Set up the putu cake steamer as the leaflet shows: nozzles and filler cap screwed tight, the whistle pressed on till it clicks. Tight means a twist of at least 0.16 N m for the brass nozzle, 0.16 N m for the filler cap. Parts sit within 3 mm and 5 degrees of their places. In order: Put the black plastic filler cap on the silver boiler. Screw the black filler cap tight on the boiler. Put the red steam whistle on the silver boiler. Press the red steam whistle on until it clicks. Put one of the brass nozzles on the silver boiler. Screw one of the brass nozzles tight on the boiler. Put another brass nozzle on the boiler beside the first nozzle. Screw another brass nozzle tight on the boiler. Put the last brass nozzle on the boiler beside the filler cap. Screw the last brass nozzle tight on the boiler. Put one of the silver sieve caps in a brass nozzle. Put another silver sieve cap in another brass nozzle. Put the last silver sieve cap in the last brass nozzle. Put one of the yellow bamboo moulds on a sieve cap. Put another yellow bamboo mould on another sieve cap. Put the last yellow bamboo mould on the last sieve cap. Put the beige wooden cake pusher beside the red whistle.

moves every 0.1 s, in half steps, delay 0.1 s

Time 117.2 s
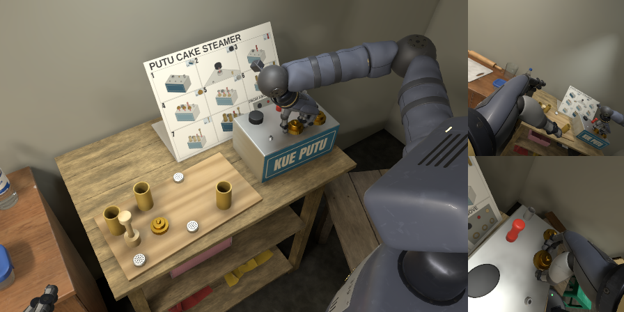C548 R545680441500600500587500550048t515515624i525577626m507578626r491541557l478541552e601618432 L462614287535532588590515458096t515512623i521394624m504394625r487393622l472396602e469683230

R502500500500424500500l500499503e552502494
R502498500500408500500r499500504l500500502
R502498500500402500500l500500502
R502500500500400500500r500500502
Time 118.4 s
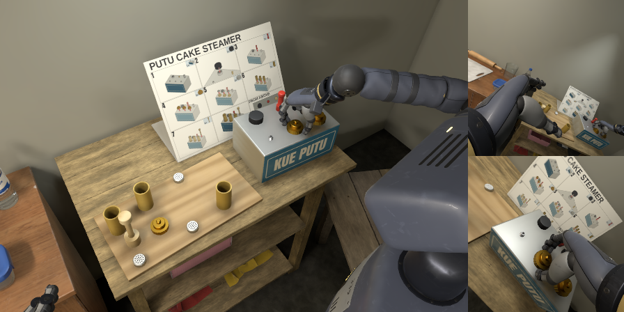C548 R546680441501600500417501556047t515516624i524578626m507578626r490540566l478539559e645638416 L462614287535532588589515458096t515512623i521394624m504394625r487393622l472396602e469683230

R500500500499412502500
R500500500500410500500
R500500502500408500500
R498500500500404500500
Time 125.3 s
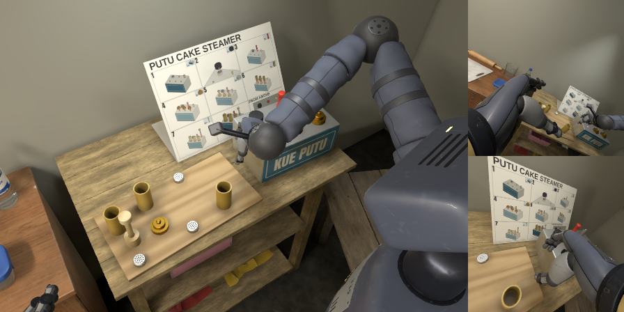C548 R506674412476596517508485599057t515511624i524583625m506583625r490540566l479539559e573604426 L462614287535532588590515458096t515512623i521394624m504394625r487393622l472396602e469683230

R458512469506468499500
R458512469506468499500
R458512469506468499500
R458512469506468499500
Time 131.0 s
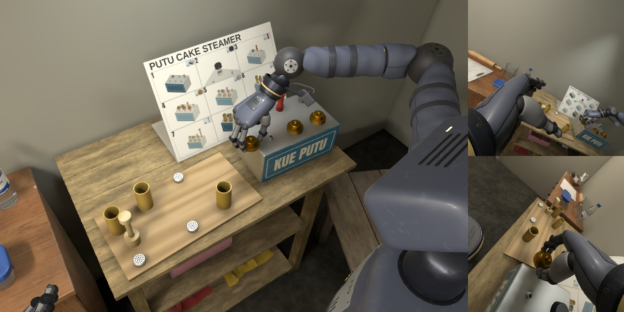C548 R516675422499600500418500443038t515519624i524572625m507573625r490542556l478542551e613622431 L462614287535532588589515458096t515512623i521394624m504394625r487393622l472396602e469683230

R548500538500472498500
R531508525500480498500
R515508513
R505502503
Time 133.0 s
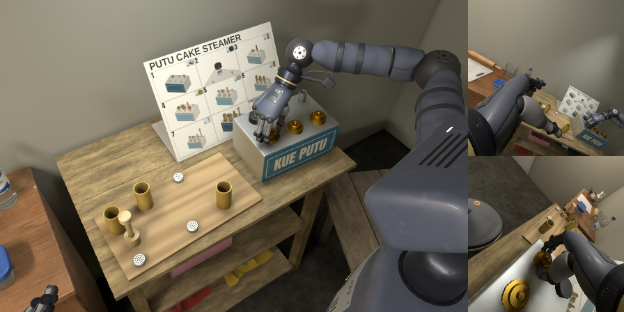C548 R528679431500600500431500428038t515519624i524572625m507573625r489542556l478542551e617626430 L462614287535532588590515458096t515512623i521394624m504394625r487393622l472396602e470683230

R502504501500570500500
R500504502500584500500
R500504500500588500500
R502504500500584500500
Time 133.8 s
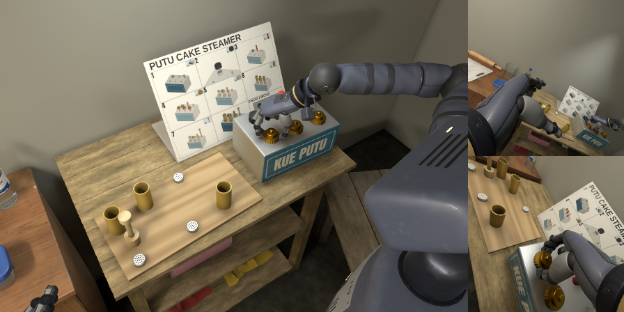C548 R528679431500600500406500534038t514520624i524572625m507573625r489542556l478542551e632630425 L462614287535532588590515458096t515512623i521394624m504394625r487393622l472396602e470683230

R500504500500590500500
R500502500500594500500e432464525
R500502500500598500500
R500502500500600498500
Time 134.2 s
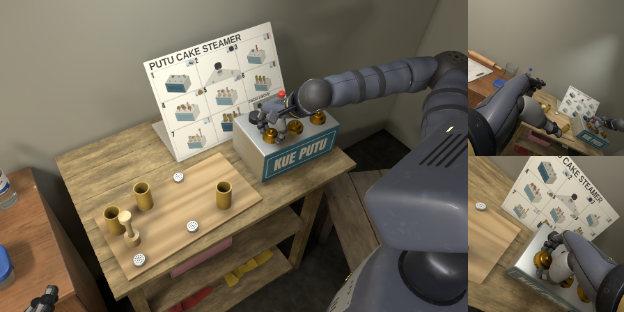C548 R528679431499600499449500586038t514520624i524572625m507573625r489542556l478542551e622625429 L462614287535532588590516458096t515512623i521394624m504394625r487393622l472396602e470683230

R500502500500600498500e391462516
R502502500501600498500t503517497m499490497r500501499
R502502500501600498500e402480503
R500502500500600498500e413478496
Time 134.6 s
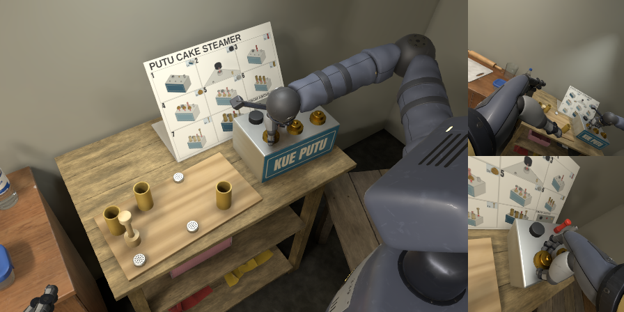C548 R528679431500600500523500597038t515519624i524572625m506573625r490543556l478542551e600617432 L462614287535532588590515458096t515512623i521394624m504394625r487393622l472396602e470683230

R500502500500600500500m500491498e423466488
R500502500500576500500t501508499i499496499m500496499e445466487
R500502500500538500500t500499500i500501500m500501500
R500502500498512500500t500498500i500502500m500502500
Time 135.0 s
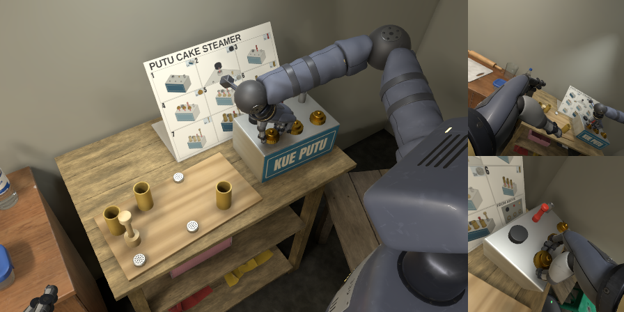C548 R528679431500600501576500565039t515519624i524573625m506574625r490543556l478542551e584611430 L461614287535532588590515458096t515512623i521394624m504394625r487393622l472396602e469683230

Rt500497500i500502500m500502500
R500500500500486500500t500497500i500503500m500503500
R500498500500464500500m500502500
R502498500500438500500t500499500i500503500m500502500r500499502l500499502
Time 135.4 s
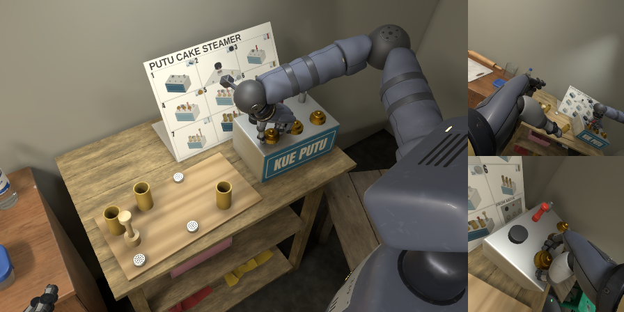C548 R528679431500600500572500570045t515516624i524576625m506577625r490543556l478542551e584611430 L461614287535532588590515458096t515512623i521394624m504394625r487393622l472396602e469683230

R502500500500416500500r500498506l500499503e561498504
R500500500500404500500r500499505
R500500500500400500500r500499503l501499505e591516501
R500500498500400500500r500498504
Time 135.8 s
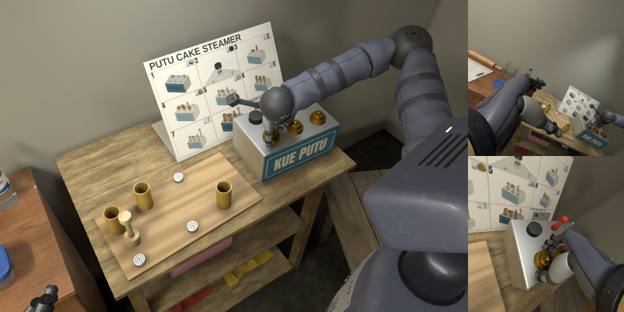C548 R528679431500600500515500599048t515515624i524578625m506578625r490541561l478541554e596611431 L462614287535532588590515458096t515512623i521394624m504394625r487393622l472396602e469683230

R500500498500402502500e612554494
R502500500500402500500l500500502
R502500501500400500500r500500502
R500500502499404502500
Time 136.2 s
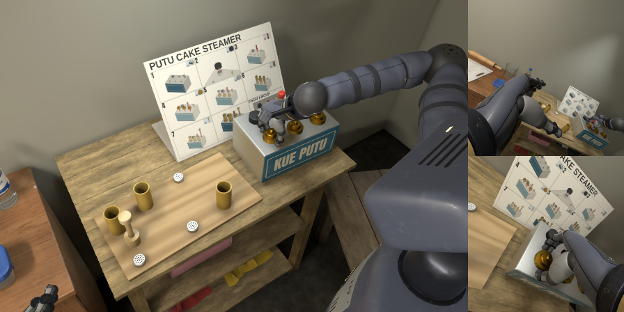C548 R528679431501600500443501582048t515515624i524578625m506578625r490539564l478540558e618621429 L462614287535532588589515458096t515512623i521394624m504394625r487393622l472396602e469683230

R500498502499412502500r500501501
R500500502500418500500r500501501l501499501
R500500502500420500500
R500500502498420500500
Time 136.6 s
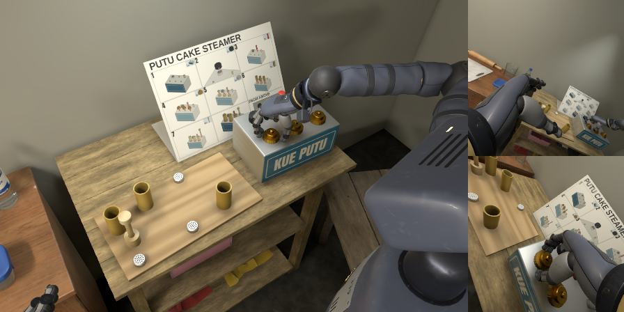C548 R528679431501600500404501529048t515515624i524578625m506578625r490540566l479539559e631629425 L462614287535532588590515458096t515512623i521394624m504394625r487393622l472396602e469683230

R500500502498418500500
R500500500500418502500
R500500500500414502500
R500500498500406500500
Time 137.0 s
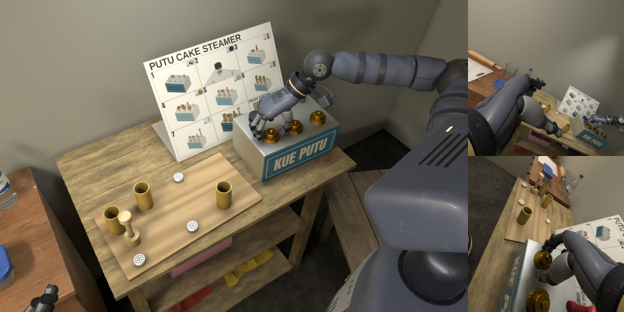C548 R528679431500600500405500468048t515515624i524578625m506578625r490540566l479539560e629628426 L462614287535532588590515458096t515512623i521394624m504394625r487393622l472396602e469683230

R498500499500416500500t500505500i499495500m500495500
R498498499500452500500
R500498500500482500500i500495500m500495500e484490504
R502500500500494500500t500499500i500495500m500495500
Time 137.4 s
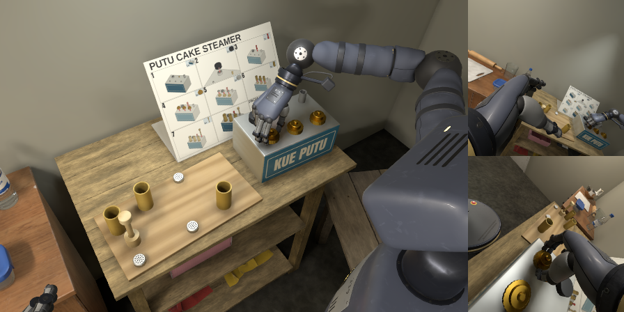C548 R528679431500600500431500428042t515517624i523574625m506574626r490540566l479539560e618626430 L461614287535532588590515458096t515512623i521394624m504394625r487393622l472396602e470683230

R502500500500506500500t500504500i500498500m500497499
R500500500500530500500t500511498i499495499m500495498r500500497l500500498
R502500501500554500500t501519496i499493498m500493497
R502500501500574500500m500492498r500500497l501500497
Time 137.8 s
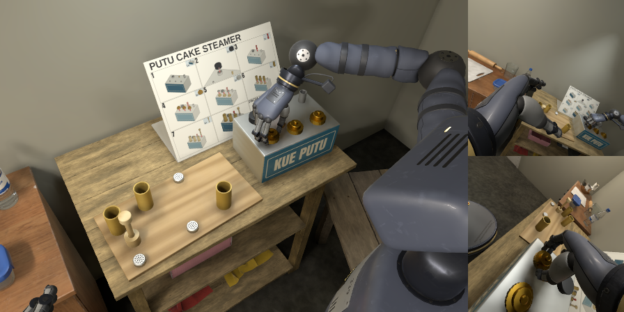C548 R528679431500600500422500438040t515518624i524573625m506573625r490540565l479539559e619625430 L461614287535532588590515458096t515512623i521394624m504394625r487393622l472396602e470683230

R500500500500584500500t502518497i499491499m500490498r500500497l501501497
R500500500500584500500t502516497m499489497r500500497
R500500500500582500500t502511498i499493499m499492498r500500497l500500498
R500500500500580500500t502513498r500500497l500500498
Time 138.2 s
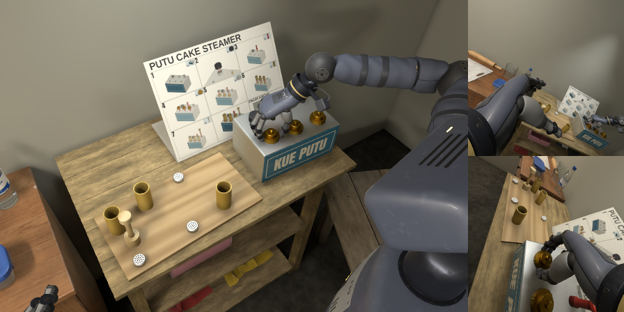C548 R528679431500600500400500495039t515519624i524573626m506573625r490540561l479540555e630629426 L462614287535532588590515458096t515512623i521394624m504394625r487393622l472396602e470683230

R500500500500580500500t502515497i499492498m500491497l500500498
R500500500500582500500t502518497i499491498m500490497r500501497l500501498
R500500500500588500500l500501498
R500500500500594500500
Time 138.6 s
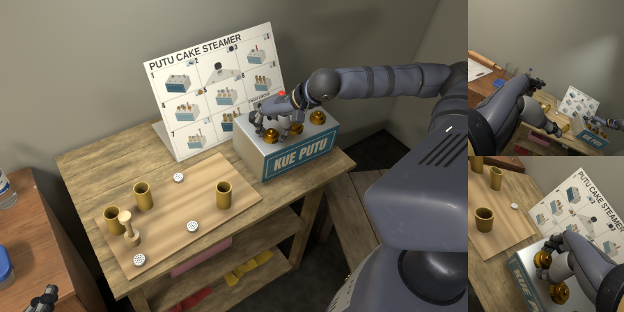C548 R528679431500600499415500553039t515519624i524573625m506573625r490540558l479540553e631629425 L462614287535532588590515458096t515512623i521394624m504394625r487393622l472396602e470683230

R500500500500598498500r500501499l500501499e420462528
R500500500500600498500
R500500500501602498500
R500500500501602498500r500501499l500501499e390460514
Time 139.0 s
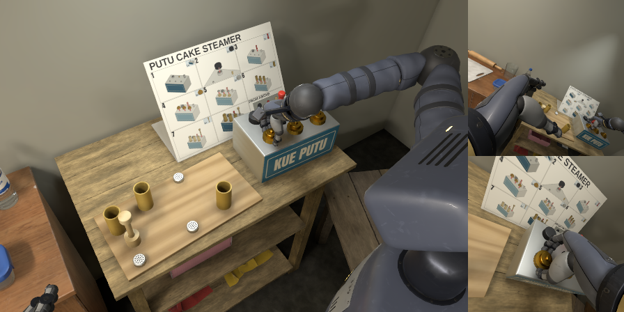C548 R528679431499600499474500596039t515519624i524573625m506573625r490541557l478541552e615623431 L462614287535532588590515458096t515512623i521394624m504394625r487393622l472396602e470683230

R500500500500600498500
R500500500500600498500e407474500
R500500500500600498500e416464492
R500500500500594498500t502513498i499494499m500493498e429460486
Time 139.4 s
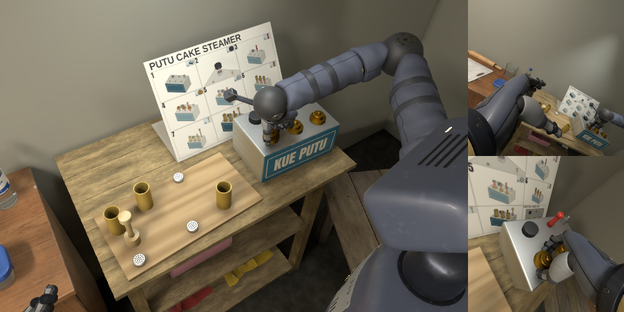C548 R528680431500600500548500588039t515519624i524572625m506573625r490542556l478542551e593616432 L462614287535532588590515458096t515512623i521394624m504394625r487393622l472396602e469683230

R500498500500562500500t501505500i500498500m500498500
R500498500500526500500t500499500i500501500m500501500
Rt500498500i500502500m500502500
Rt500497500i500503500m500503500
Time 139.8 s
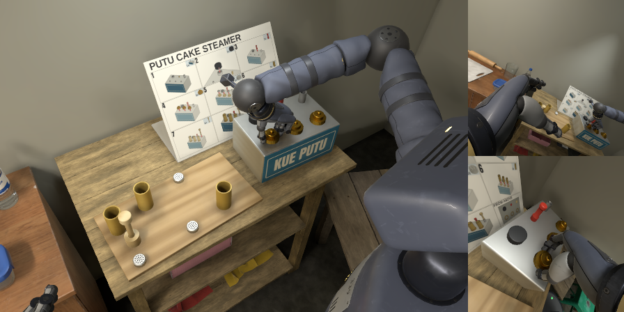C548 R528679431500600500577500564041t514518625i524574625m506574626r490542556l478542551e584612430 L462614287535532588590515458096t515512623i521394624m504394625r487393622l472396602e470683230

Rt500497500i500503500m500503500
hold
R502502500500496500500t500499500i500502500r500500503l501498503
R502502500500478500500t501501500r500499503l501497505
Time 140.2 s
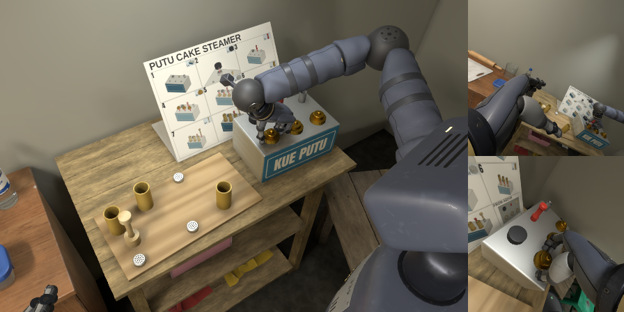C548 R528679431500600500577500564048t514515625i524577625m506577626r490542556l478542551e583612430 L462614287535532588590515458096t515512623i521394624m504394625r487393622l472396602e470683230

R500500500500454500500r500498507l500499503e525492500
R500498500500428500500r500500504l500499505
R500498500500410500500r500499503
R502500500500404502500r500500502l501499504e583510503
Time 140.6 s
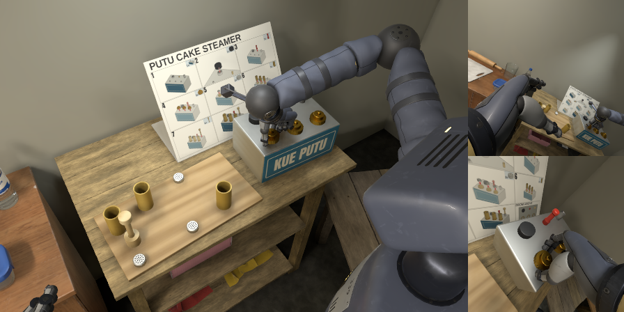C548 R528679431500600500544500590047t515515625i524578625m506578626r490541562l478540556e589611431 L461614287535532588590515458096t515512623i521394624m504394625r487393622l472396602e469683230

R502500500500402502500
R500500498500400500500r500500502e606546497
R500500500500400500500r500500502l500500501
R502500501500400500500
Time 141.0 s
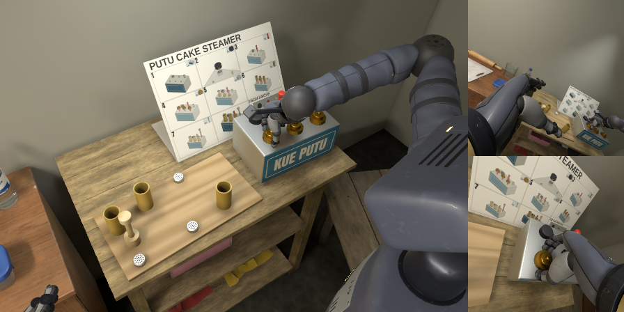C548 R528680431500600500470501595047t515516625i524578625m506578626r491540564l479539559e609617431 L462614287535532588590515458096t515512623i521394624m504394625r487393622l472396602e470683231

R500498502500402500500
R500498500500408502500
R500500500499414502500
R500500500498418500500
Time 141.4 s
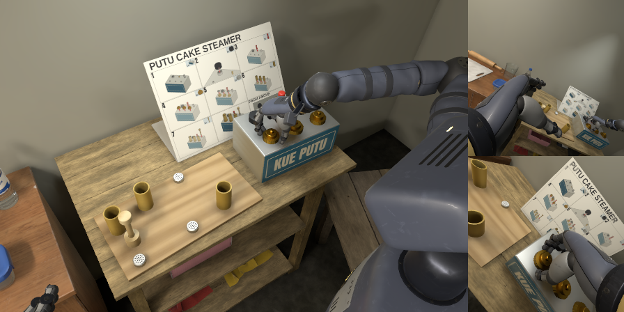C548 R528679431501600500414500551047t515516625i524578625m506578626r490540565l479539560e628627426 L462614287535532588589515458096t515512623i521394624m504394625r487393622l472396602e470683230

R500500502498420500500
R500500502500420500500
R500500502500418500500
R500500500500418500500
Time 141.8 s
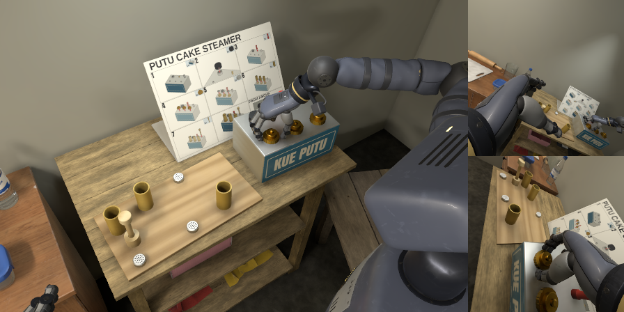C548 R528679431501600500400501493047t515516625i524578625m506578626r490540565l479539560e631629425 L462614287535532588590515458096t515512623i521394624m504394625r487393622l472396602e470683230

R498500500500412500500
R500500500500406500500t500502500i500498500m500498500
R500500498499428502500t500505500i500495500m500494500
R500500498499464502500t500505500i500495500e471486507
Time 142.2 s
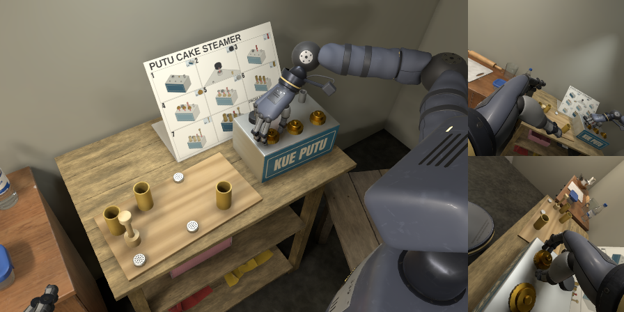C548 R528679431500600500425500433045t515516625i524577625m506577626r490540565l479539560e621626429 L462614287535532588590515458096t515512623i521394624m504394625r487393622l472396602e470683230

R500500500500488500500t500500499i500495500m500494500
R500498500t500501500i500499500m500498500
R502500500500516500500t500509498i499496499m500496498r500500499l500500499
R502500500500540500500t501516497i499494498m500493497r500500497l501500497
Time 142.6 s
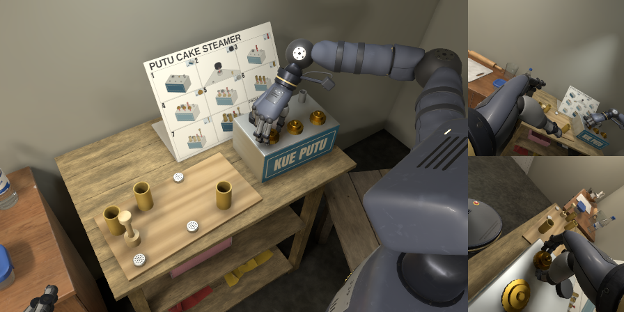C548 R528679431500600500431500427042t515517624i524573626m506573626r490540565l479539560e617624430 L461614287535532588590515458096t515512623i521394624m504394625r487393622l472396602e469683230

R502500500500562500500t502520496i499492498m500491497
R502498500500580500500t502518497r500500497
R502498500500586500500i499491499r499500497l501500497
R500498500500584500500
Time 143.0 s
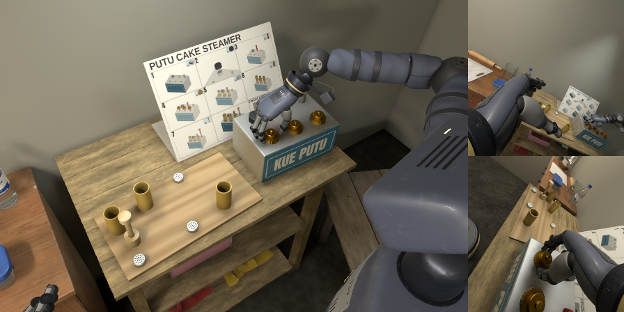C548 R528680431500600500405500470039t514520624i524573625m507573626r491540562l479539557e626628427 L462614287535532588590515458096t515512623i521394624m504394625r487393622l472396602e469683230

R500498498500582500500t503517497m499490497r500500497
R500500498502580500500r500501497l500500498
R500500500502580500500
R500500500500582500500
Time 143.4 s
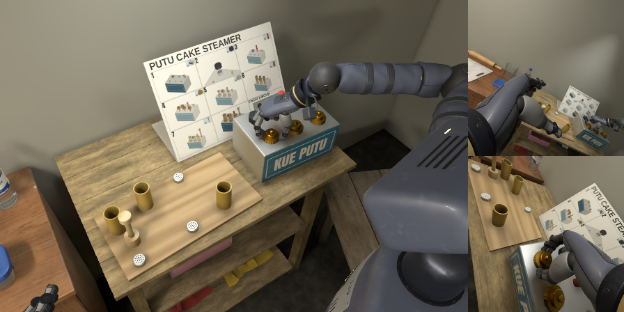C548 R528680431500600500405500531039t515519624i524573625m506573625r490541559l479539554e632630425 L462614287535532588590515458096t515512623i521394624m504394625r487393622l472396602e469683230

R500500498500586500500r500501498l500501498
R500500498502592500500
R500500498502596500500
R500500500500600498500r499501499l500501499e399458526
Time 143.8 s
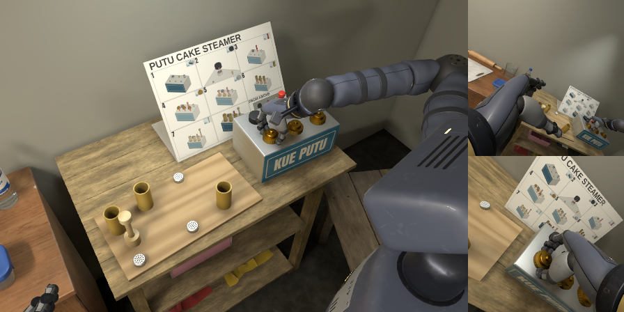C548 R528680431499600500445500583038t515519624i524573626m506573625r490542557l479540552e624627428 L462614287535532588590515458096t515512623i521394624m504394625r487393622l472396602e469683230

R500500500500600498500e389452519
R500500500501600498500
R500500500501602498500e394478505
R498500500500602498500e405478498
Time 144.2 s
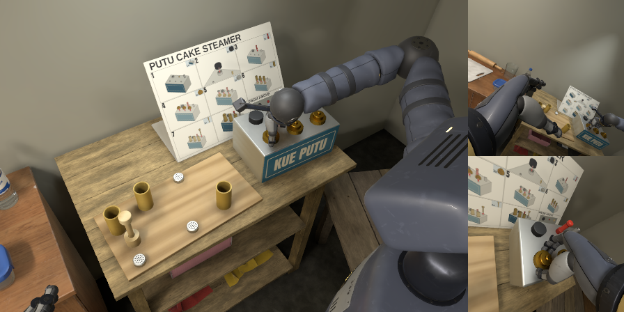C548 R528680431499600500517500599038t515519624i524573625m506572625r490542556l478541551e602619432 L462614287535532588590515458096t515512623i521394624m504394625r487393622l472396602e470683230

R500500500500600498500e415466490
R500498500500584498500t502511498i499495499m500495498e435464487
R500498500500550498500t500502500i500499500m500499500
R500500500500520498500t500499500i500501500m500501500
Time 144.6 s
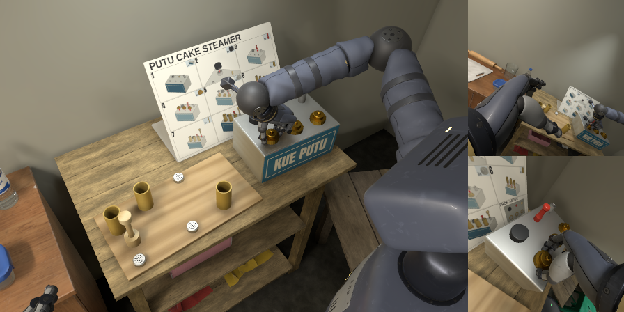C548 R528680431499600501574500567039t514519624i524573626m506573625r490542556l478541551e585612431 L461614287535532588590515458096t515512623i521394624m504394625r487393622l472396602e470683230

R500500500498506499500t501498500i500503500m500502500
R500500498498494499500t501497500i500504500m500503500
R500500500500470500500t501497500i500504500m500503500
R500500500500446500500t500498500e531492501
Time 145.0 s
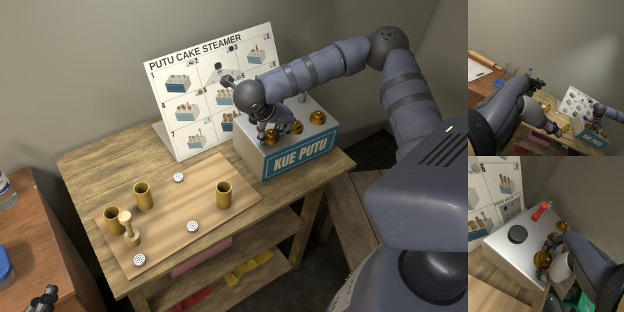C548 R528680431500600500574500568045t515516625i524576626m506576626r490542556l478541551e584612431 L462614287535532588590515458096t515512623i521394624m504394625r487393622l472396602e470683230

R502500500500422500500m500502500r500499502l500499502
R502498500500406500500t500501500r501497503l501498503
R502498500500402500500r500498506l501499505e591512503
R500500500500400500500r500499504
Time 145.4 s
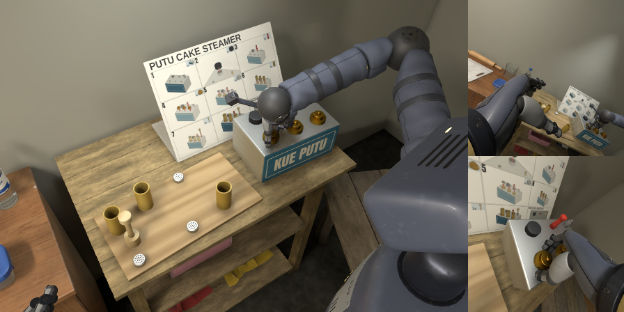C548 R528680431500600500521500598048t515515625i524578626m506578626r490540558l478539553e595612431 L462614287535532588590515458096t515512623i521394624m504394625r487393622l472396602e469683230

R500500498500400500500r500500503l500500502
R502500500500402500500r500500502l500500502
R502500500500402500500r500500502
R500500502500402502500r500500502
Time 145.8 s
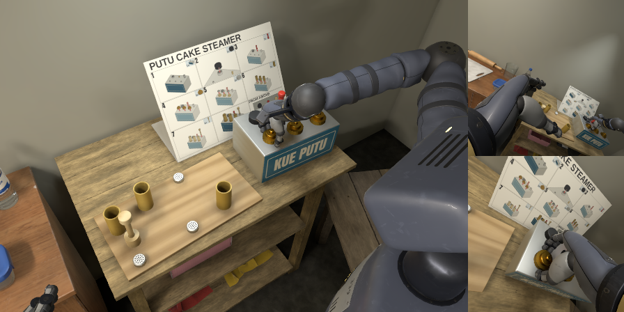C548 R528680431501600500448501585048t515515625i524578626m506578626r490540563l478539557e617620430 L462614287535532588589515458096t515512623i521394624m504394625r487393622l472396602e469683230

R500498502499410502500r500500502l500500502
R500500502498416500500r500500502
R498500500498418500500r500500502
R499500502500420502500l501500501
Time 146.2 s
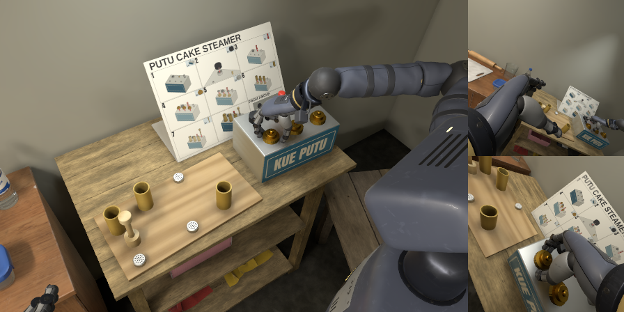C548 R528680431501600500406501533048t515515625i524578626m506578626r490540565l478539559e631628425 L462614287535532588590515458096t515512623i521394624m504394625r487393622l472396602e469683230

R500500502500420502500
R502500501500418500500
R500500500500416500500
R498500499500410500500
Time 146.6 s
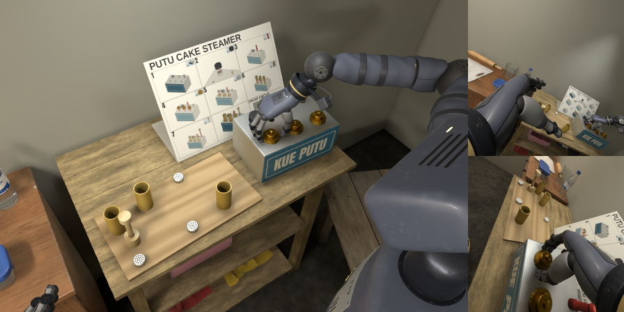C548 R528680431500600500404500473048t515515625i524578626m506578626r490540566l479539560e629628426 L462614287535532588590516458096t515512623i521394624m504394625r487393622l472396602e469683230

R500500498500408500500t500505500i500495500m501495500
R500498498500438500500m501494500
R500500500500474500500t500505500i500494500
R502500500t500499500i500494500m500494500
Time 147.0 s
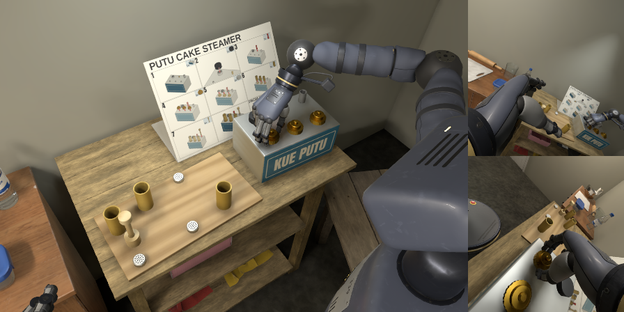C548 R528680431500600500431500428041t515518625i524574626m507574626r490540566l479539560e618626430 L461614287535532588590515458096t515512623i521394624m504394625r487393622l472396602e469683230

Rt500506499i499496499m500496499l500500499
R500500500500500500500t501513498i499494499m499494498r500500497l500500497
Rt501520496i499492498m499492497
R502500500500504500500r500500497
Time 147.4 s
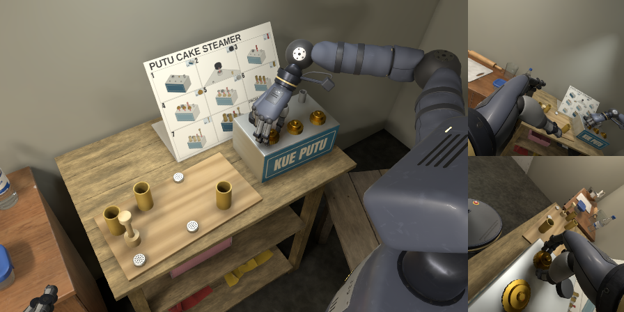C548 R528680431500600500432500427039t515518624i524573626m506572626r490540564l479539558e617625430 L462614287535532588590515458096t515512623i521394624m504394625r487393622l472396602e469683230

R502500500500522500500t501519496i499490498m500491497r500500497l501501498
R500500500500546500500t502518496r500500497l501501498
R500500500500568500500r500500497l501501498
R502500500500582500500r500500497l500500498
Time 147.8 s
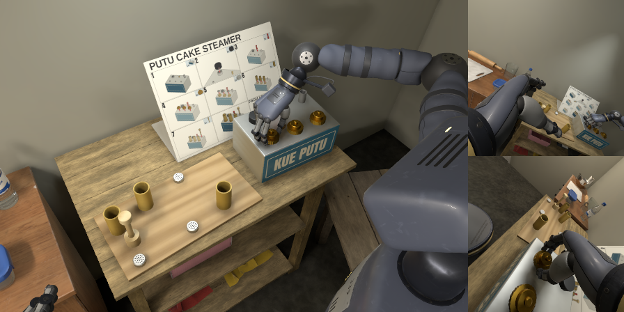C548 R528680431501600500416500445038t514519624i524573625m506572625r490540561l479540555e621627429 L462614287535532588590515458096t515512623i521394624m504394625r487393622l472396602e469683230

R502500500500586500500
R500500500500582500500t503518496r500501497l500500498
R500500500500580500500
R502500500500580500500
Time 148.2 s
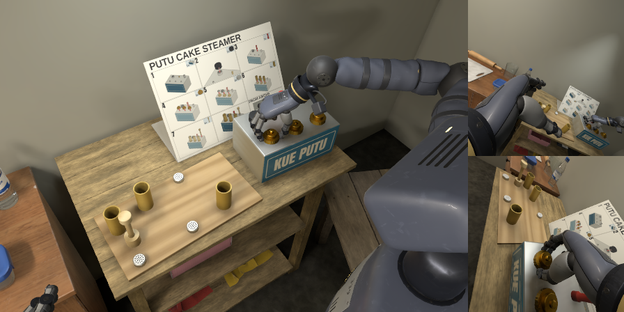C548 R528680431500600500400501505038t514519624i524573625m506573625r490540558l479540553e631630425 L462614287535532588590515458096t515512623i521394624m504394625r487393622l472396602e469683230

R502500500500582500500r499501499l500501499e490490502
R500500500500584500500
R500500500502588500500
R500500498500594498500r500502499l500501499
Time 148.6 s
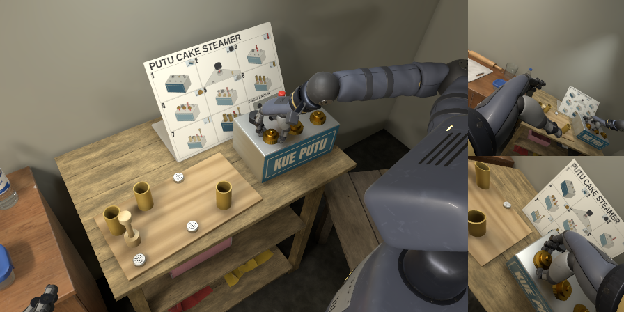C548 R528680431500600499422500563038t515520624i524573626m506573625r490541557l478541552e629628426 L462614287535532588590515458096t515512623i521394624m504394625r487393622l472396602e470683231

R500500498500598498500
R500500500500600498500
R500500500500600498500e391460516
R500500500500602498500
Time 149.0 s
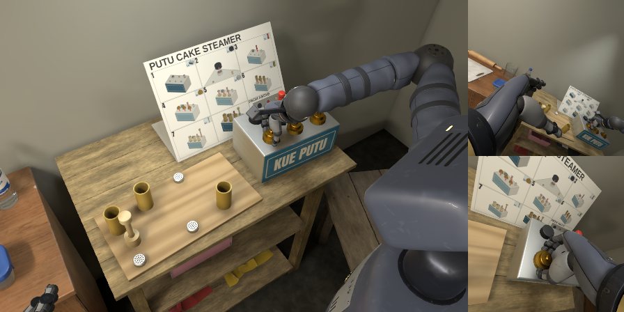C548 R528680431499600499485501599038t515520624i524573625m506573625r490543556l478542551e612623431 L462614287535532588590515458096t515512623i521394624m504394625r487393622l472396602e470683231

R500500500501602498500e396478503
R500500498499600496500e406466494
R500500500498600499500e419460487
R500498500500576498500t502508499i499495499m500496499e441472487
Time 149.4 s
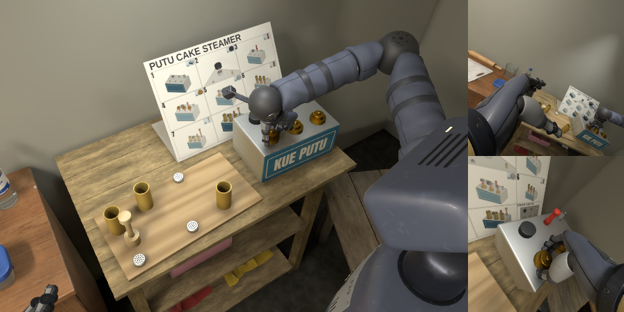C548 R528680431499600500557500582038t514519624i524573625m506573625r490543556l478542551e591616432 L462614287535532588590515458096t515512623i521394624m504394625r487393622l472396602e469683230

R500498500500538498500t501500500i500501500m500501500
R500500500498514499500t500498500i500502500m500502500
Rt500497500i500503500m500503500
R500500500500488500500t500497500i500503500m500503500
